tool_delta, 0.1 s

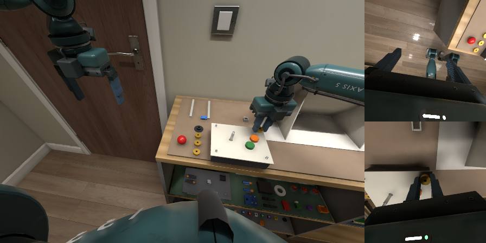R 277 365 345, 0 100 -1, 100 0 6, 24. L -226 220 324, 0 100 0, 99 0 -16, 110. Base. Camera 437, 0 69 72, 100 0 0

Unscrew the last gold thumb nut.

R500500500500500496494
